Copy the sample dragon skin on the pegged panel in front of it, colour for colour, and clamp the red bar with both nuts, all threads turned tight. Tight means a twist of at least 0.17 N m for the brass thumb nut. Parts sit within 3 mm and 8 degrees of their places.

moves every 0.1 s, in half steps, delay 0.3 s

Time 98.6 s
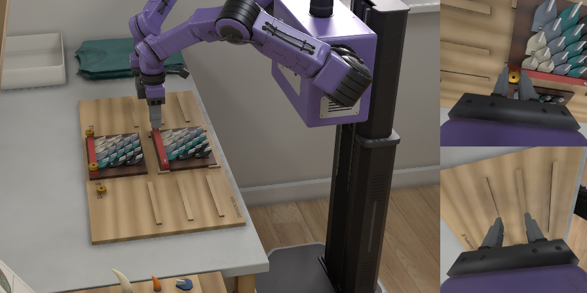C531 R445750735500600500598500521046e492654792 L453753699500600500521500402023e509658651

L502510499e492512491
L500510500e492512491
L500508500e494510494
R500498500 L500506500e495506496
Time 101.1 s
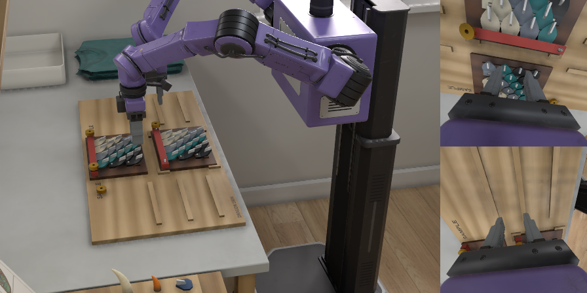C531 R449749719500600500598500521042e488652781 L440750666500600500520500402046e508660631

R511500453 L457500392
R511500453 L457500392
R510500452 L457502392
R510500452 L461516402
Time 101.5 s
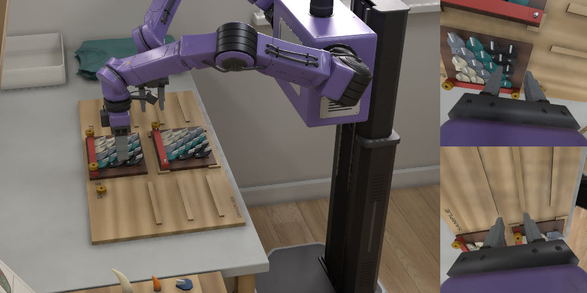C531 R451750711500600500598500521042e486652774 L432750646500600500520500402046e507665623

R510500454 L466530413
R510504459 L477540444
R507510465 L489542471
R505510478 L496530493
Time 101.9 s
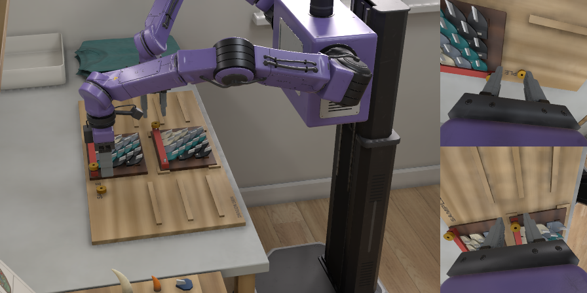C531 R452750703500600500598500521042e485651767 L426752631501600501521501402046e505673619

hold
hold
hold
hold
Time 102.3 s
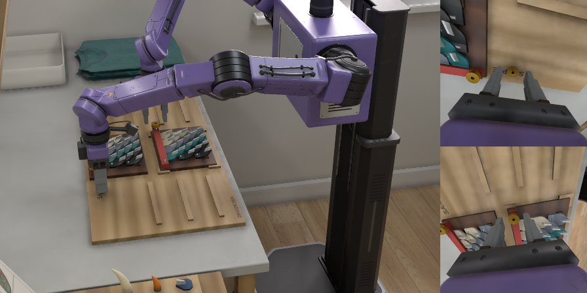C531 R453751698500600500598500521042e484652763 L425758627500600500520500402046e504678619

hold
R500508500 L501510502500500500496
R500516500500500500494 L501520502500500500490
R500522500 L501524502
R500520500 L500520500500500500497
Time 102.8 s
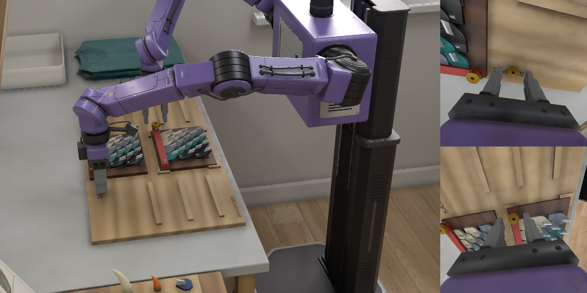C531 R453752698500600500598500521042e484652763 L425759627500600500520500402036e504678619

R500516500 L500512500
R500510500 L500506500
L500502500
hold
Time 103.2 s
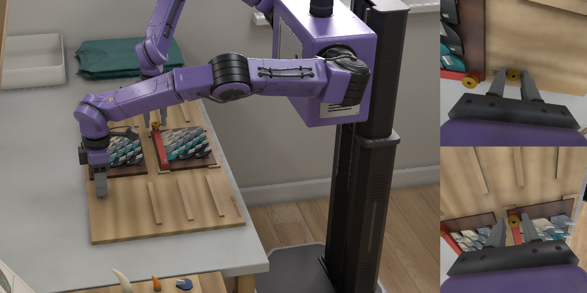C531 R453755698500600500598500521036e483654762 L425762628500600500520500402033e504680620

hold
L500500500500500500467
hold
hold
hold
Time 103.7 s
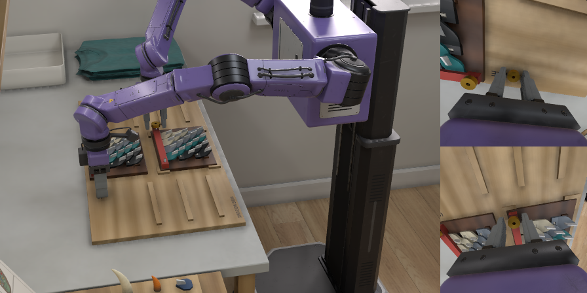C531 R453755698500600500598500521036e483654761 L425763628500600500520500402031e504680620

L500488500
L500468500
L511444507e516458483
L529428520
L552434536
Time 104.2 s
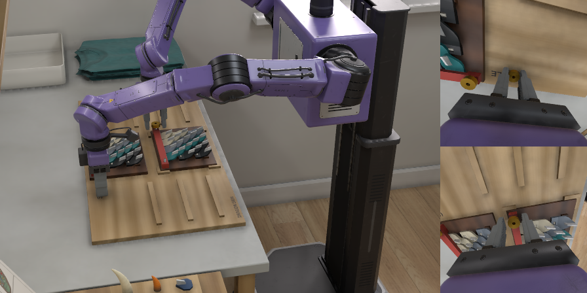C531 R453755698500600500598500521036e483654761 L424761628500600500520500402023e504679620

L575458553
L591484564
L598496569e539430488
L599500570e538438493
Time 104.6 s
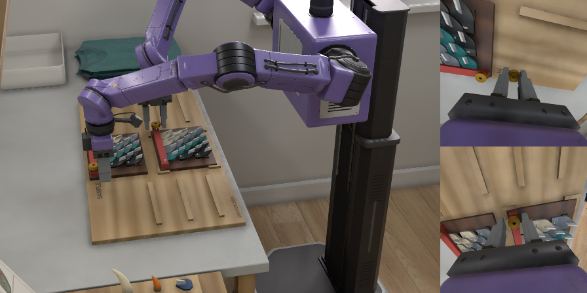C531 R453755698500600500598500521036e483654761 L432750633499600500520500402023e509666616

L599500570e535444500
L595504566e531450509
L587508562e524458513
L569516547e516474514
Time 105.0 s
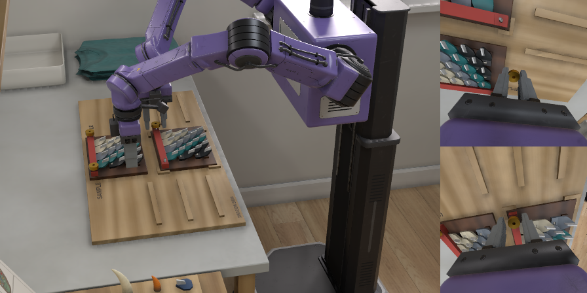C531 R453755698500600500598500521036e483654761 L447750643499600500520500402023e516654614

L545522531e505488511
L521520515e497500507
L508512505e497502502
Le498502501
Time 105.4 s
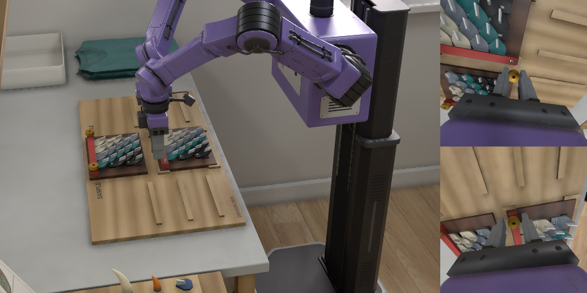C531 R453755698500600500598500521036e483654761 L461751653500600500520500402023e519648617

hold
hold
hold
L500504500
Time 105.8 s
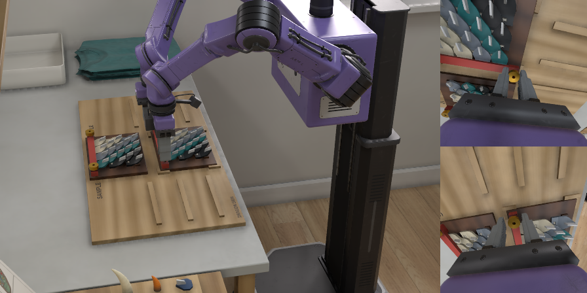C531 R453755698500600500598500521036e483654761 L463753654500600500521500402023e519649617

L499508503
L499512503
L500510500
L500508500
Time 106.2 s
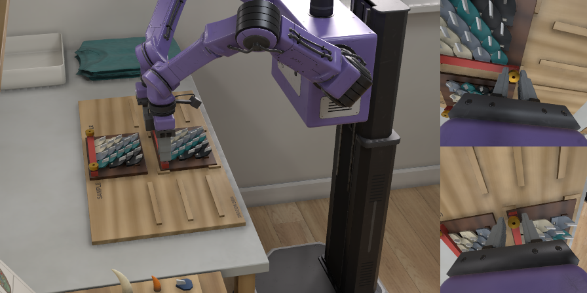C531 R453755698500600500598500521036e483654761 L463754655500600500520500402023e519649617

L500506500
hold
hold
hold
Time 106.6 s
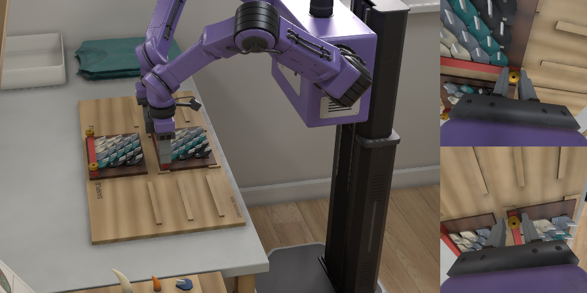C531 R453755698500600500598500521036e483654761 L462756655500600500521500402023e518649618

R500502500500500500464
R500502500500506500500 L500502500500506500500
R500502500500540500500e505492492 L500502500500540500500
R500502500500578500500 L500502500500580500500
R500502500500604500500 L500502500500610500500e495534454
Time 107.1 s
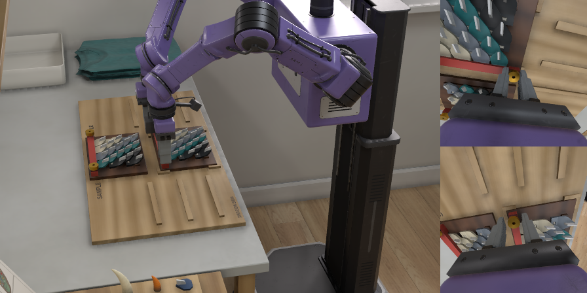C531 R453755698500600500598500521024e483654761 L462756655500600500520500402023e518650618

R500502500500614500500 L500502500500620500500
R500502500500618500500 L500502500500622500500e497542453
R500502500500618500500 L500502500500622500500
R500502500500616500500 L500502500500622500500
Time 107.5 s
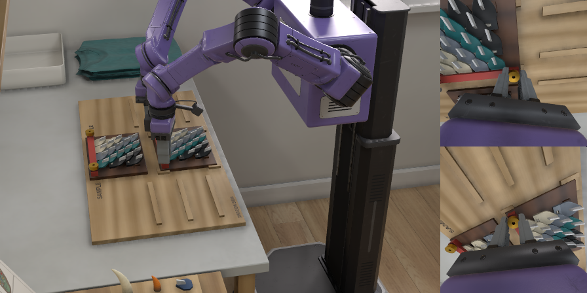C531 R453755698500600500597500475023e486649756 L462756655500600500473500404023e517654611

R500502500501616502500e528476454 L500502500500620500500e499542463
R500502500501616502500 L500502500500622500500
R500502500501616502500 L500502500500622500500
R500502500500616500500 L500502500500622500500e499542472
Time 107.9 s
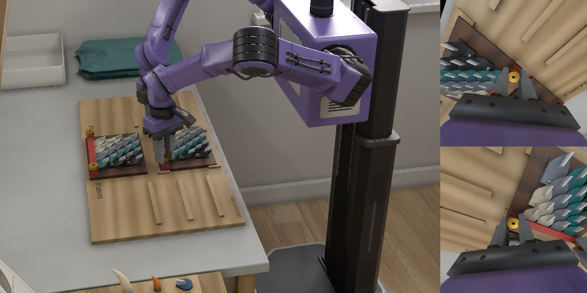C531 R453756698500600500556500417023e491644748 L462756655500600500415500447023e517661604

R500502500500618500500 L500502500502620499500
R500502500500618500500 L500502500502620499500
R500502500501616502500 L500502500500620500500e501540478
R500502500501616502500 L500502500500622500500
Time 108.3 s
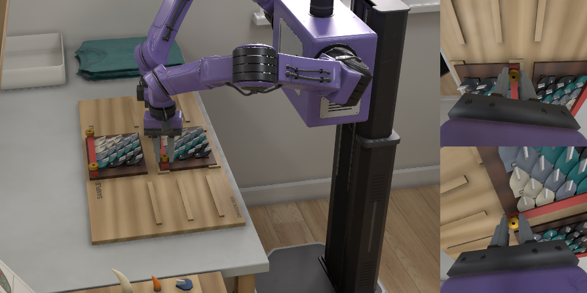C531 R453756698500600500488500401023e496642740 L463756655500600500402500519023e517668599

R500502500501616502500e522498468 L500502500500622500500
R500502500500616500500e513500483 L500502500502622499500
R500502500500610500500e504502495 L500502500500614500500
R500502500500576500500 L500502500500580500500
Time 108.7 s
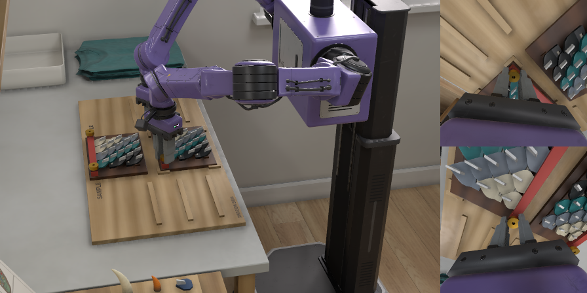C531 R453756698500600500420500440023e502641732 L463756655500600500448500586023e517675596

R500502500500538500500
hold
R500502500500502500500
hold
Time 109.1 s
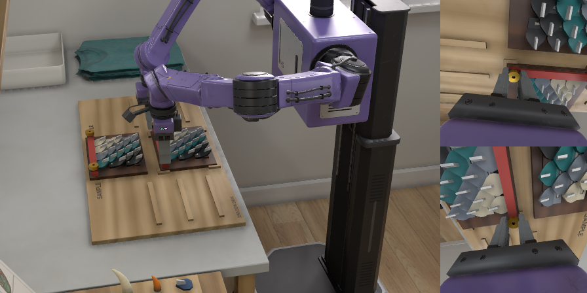C531 R453756698500600500401500486023e502641731 L463756655500600500497500600023e517679594

R500502500500492500514 L500502500500492500515
R500502500500452500511 L500502500500454500511
R500500500500408500500e475502539 L500502500500410500500e498478508
R500500500500376500500 L501500502500378500500
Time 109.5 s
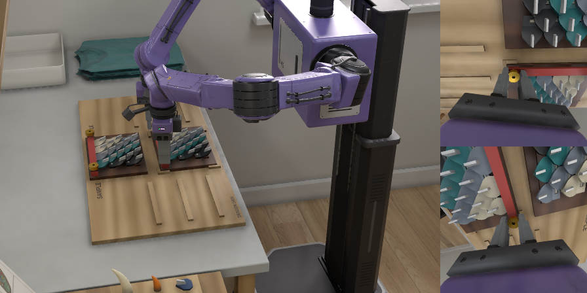C531 R453756698500600500401500488024e502641731 L463756655500600500499500600023e517679594

R500500500500366500500 L501500502500366500500
R500500500500364500500 L501498502500364500500e499462517
R500500500500364500500e463516558 L500498500500364500500
R500500500500366500500 L500500500502364499500
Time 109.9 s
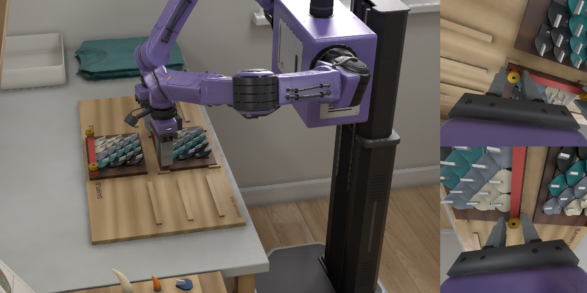C531 R453756698500600500428500430034e498641738 L463756655500600500440500580034e517674596

R500500500500366500500 L500500500500364500500
R500500500500366500500e465530557 L500500500500364500500e499456529
R500500500500364500500 L500498500500364500500
R500500500500364500500 L500498500500364500500
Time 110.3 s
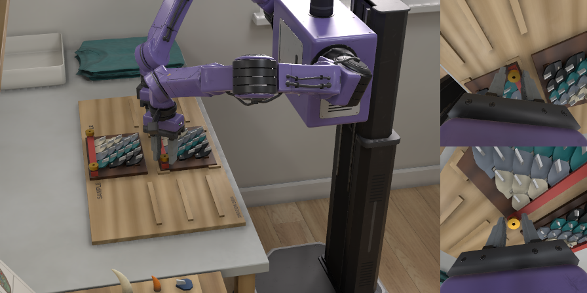C531 R453756698500600500493500400034e491644748 L463756655500600500402500519034e517667600

R500500500500364500500e469540552 L500498500500364500500e501456537
R500500500500366500500 L500500500500364500500
R500500500500366500500 L500500500500366500500
R500500500500366500500e476546541 L500500500500366500500e503460547
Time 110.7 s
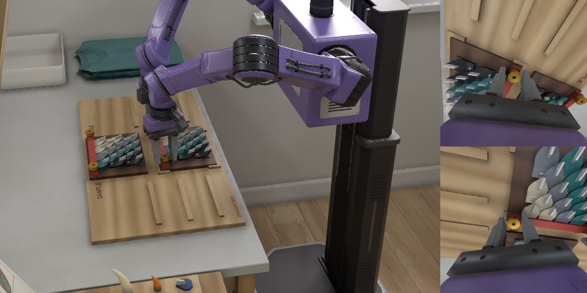C531 R453756698500600500569500428034e485650758 L463756655500600500420500440034e517659607

R502500499500364500500 L500498500500364500500
R500500500500364500500e480548536 L502500499500364500500
R500500500500364500500 L502500499500364500500
R500500500500364500500e484544528 L502500499500364500500
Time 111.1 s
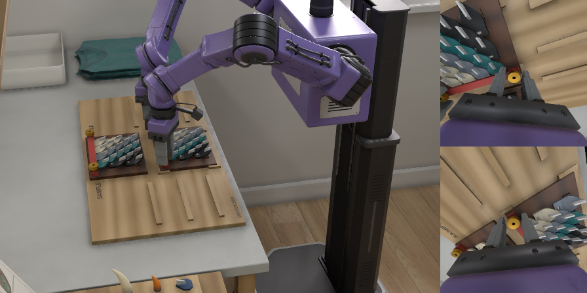C531 R453756698500600500600500502034e481658765 L463756655500600500491500400034e517651615

R502500499500364500500 L500498500500364500500
R502500499500364500500e487546524 L500498500500366500500e507476557
R500500500500366500500 L500498500500366500500
R500500500500366500500 L500500500501366502500
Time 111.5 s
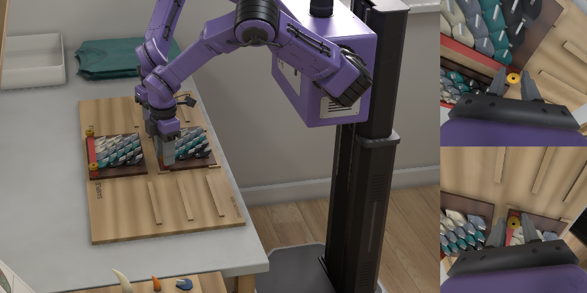C531 R453756698501600500557500582034e478666771 L463756655500600500575500434034e518645626

R500500500500372500500e493540519 L500500500501372502500
R500500500500410500500 L500500500500410500500
R500502500500454500500
L500500500500488500500
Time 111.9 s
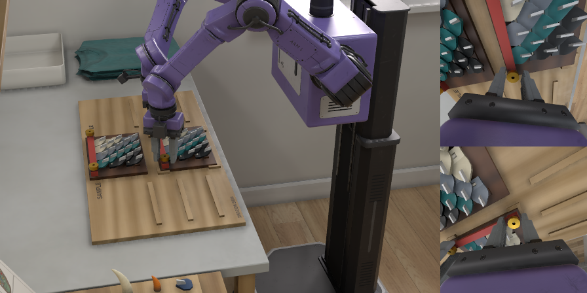C531 R453756698500600500488500599034e476673774 L463756655500600500600500500034e520642637

R500500500500498500466 L499500498500498500466
hold
L503500501500502500500
hold
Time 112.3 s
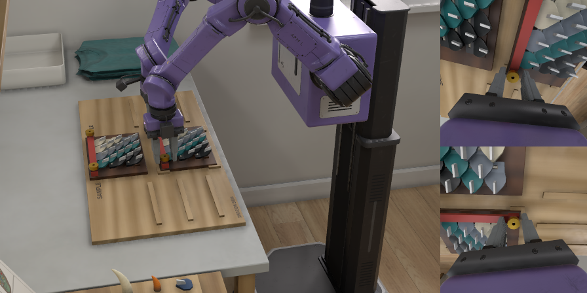C531 R453756698500600500459500591032e476675775 L463756655500600500595500530034e520642640

R502498499500508500500 L503500501500508500500
R502498499500548500500 L503500501500546500500
R502498499498592501500 L503500501500590500500e494510452
R502498499498622501500 L503500501500624500500
